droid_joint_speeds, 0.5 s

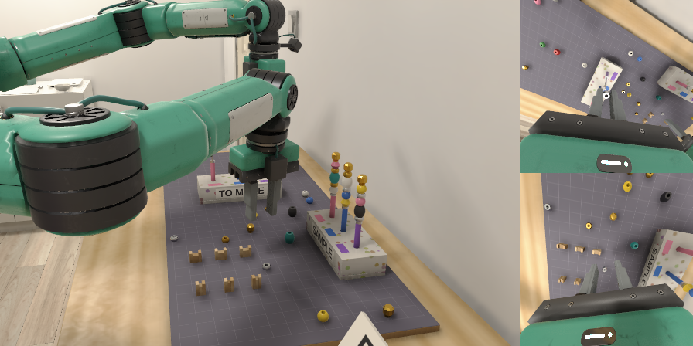R joints 93 33 -91 87 -84 88 124, 648 -146 105, -3 8 -100, 94 34 0, 32. L joints 106 24 -98 69 -76 94 -118, 713 147 209, 0 0 -100, 30 -95 0, 14. Torso joints 550. Base. Camera 497 -869 450, 19 92 -35, 98 -20 0

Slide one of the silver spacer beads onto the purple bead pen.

[0.00, 0.00, 0.00, 0.00, 0.00, 0.00, 0.00, 0.71, -0.10, 0.03, -0.03, 0.07, -0.06, -0.10, 0.03, 0.91, 0.000, 0.000, 0.000, 0.000]
